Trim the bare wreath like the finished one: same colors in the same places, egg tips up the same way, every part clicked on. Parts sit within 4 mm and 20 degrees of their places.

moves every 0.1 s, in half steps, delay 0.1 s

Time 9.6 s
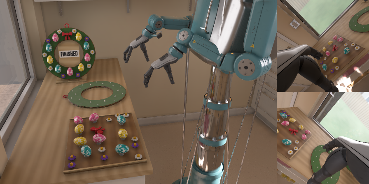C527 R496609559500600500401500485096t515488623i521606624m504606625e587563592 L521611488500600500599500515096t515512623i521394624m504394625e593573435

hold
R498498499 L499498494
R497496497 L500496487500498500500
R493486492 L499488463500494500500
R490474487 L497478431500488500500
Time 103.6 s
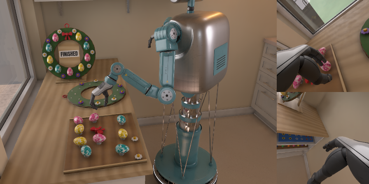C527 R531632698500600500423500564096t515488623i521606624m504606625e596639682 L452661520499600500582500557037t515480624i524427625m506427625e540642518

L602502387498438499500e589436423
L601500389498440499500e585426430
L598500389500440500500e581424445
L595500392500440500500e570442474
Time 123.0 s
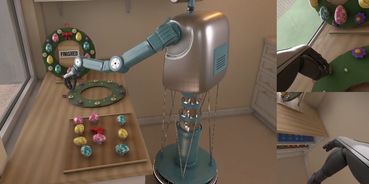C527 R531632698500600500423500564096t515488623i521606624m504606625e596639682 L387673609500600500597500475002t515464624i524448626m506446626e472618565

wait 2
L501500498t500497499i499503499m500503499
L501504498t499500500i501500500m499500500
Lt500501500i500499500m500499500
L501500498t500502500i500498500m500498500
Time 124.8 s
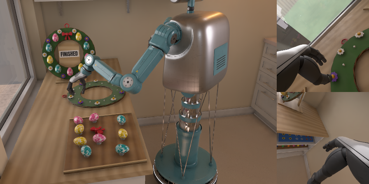C527 R531632698500600500423500564096t515488623i521606624m504606625e596639682 L412661560500600500598500522040t515481624i524426625m506425625e492631522

L563500368500464500500
L563502368500464500500
L565504370498462499500
L566502368500462497500
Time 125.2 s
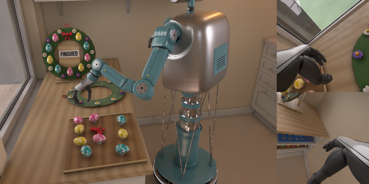C527 R531632698500600500423500564096t515488623i521606624m504606625e596639682 L425661534499600500589501546040t515481624i524426625m506425625e509633510

L564502367500462497500
L564502367498462499500
L562502373498464499500e571494476
L559502380498466499500e563492479
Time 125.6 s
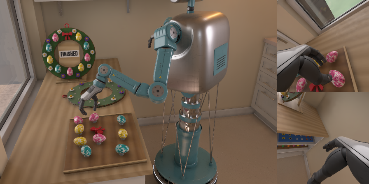C527 R531632698500600500423500564096t515488623i521606624m504606625e596639682 L438661507500600500574500567040t515481624i524426625m506425625e525633504

L547504404498472499500e547494487
L534508432498480499500e533498494
L518512465498490499500
L507516485
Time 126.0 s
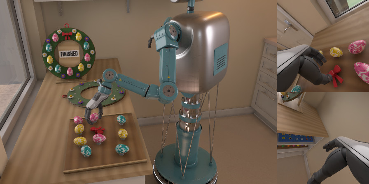C527 R531632698500600500423500564096t515488623i521606624m504606625e596639682 L446662492500600500563500578040t515481624i524426625m506425625e532632502

L501512496
hold
hold
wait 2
L499514502t500497500i500502500m500503500
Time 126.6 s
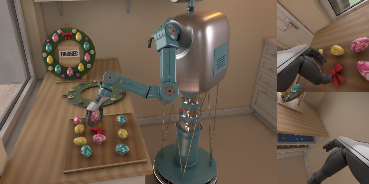C527 R531632698500600500423500564096t515488623i521606624m504606625e596639682 L446664492500600500563500578040t515481624i524426625m506425625e533632502

L499530502t500495500i500505500m500505500
L502542501t500495500
L502544501t500495500i500505500m500505500
L500536500t500496500i500505500m500505500
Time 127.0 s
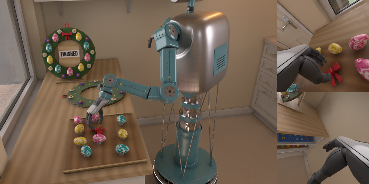C527 R531632698500600500423500564096t515488623i521606624m504606625e596639682 L446670492501600500563500578031t515476624i524430625m506430625e534634504

L500524500t500496500i500505500m500505500
L500512500t500496500i500505500m500505500
Lt500496500i500505500m500505500
Lt500496500i500505500m500505500
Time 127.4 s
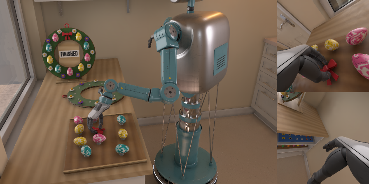C527 R531632698500600500423500564096t515488623i521606624m504606625e596639682 L446675492500600500563500578020t515472624i524436625m506436625e534635505

Lt500496500i500505500m500505500
L500500500t500497499i500501499m500501499
Lt501490497i499503498m500503498
Lt501484495i499505498m500505497
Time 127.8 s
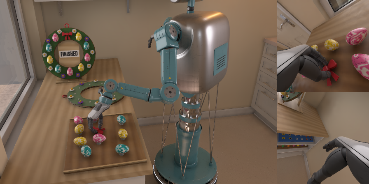C527 R531632698500600500423500564096t515488623i521606624m504606625e596639682 L446675492500600500563500578017t515471625i524439625m506439625e534634505

L500498500i499507498m500507497
L499484502t501485496i499508498
L498466506
L488448524500504500500e482490488
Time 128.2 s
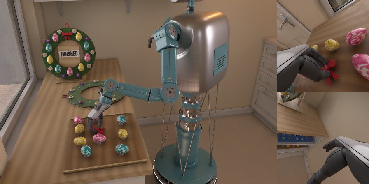C527 R531632698500600500423500564096t515488623i521606624m504606625e596639682 L446671492500600500563500578015t516469624i524439625m507439625e534634505

L477436548500508500500e463490488
L460440581500516500500e443494497
L449454608500520500500e427498510
L440474624500524500500e418500521
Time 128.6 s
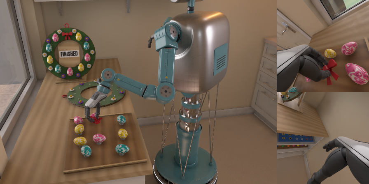C527 R531632698500600500423500564096t515488623i521606624m504606625e596639682 L440661505500600500569500572015t516469624i524439625m507439625e523633504

L438490627500526500500e415502532
L438500630501526498500e415502542
L437500632502524501500e416500550
L437500632502524501500
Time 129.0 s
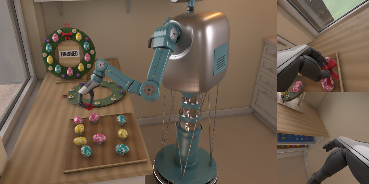C527 R531632698500600500423500564096t515488623i521606624m504606625e596639682 L427659531501600499581500559015t516469624i524439625m507439625e505633512

L438500630502526501500
L438500630503526500500
L437500632503526500500
L436500633502526501500
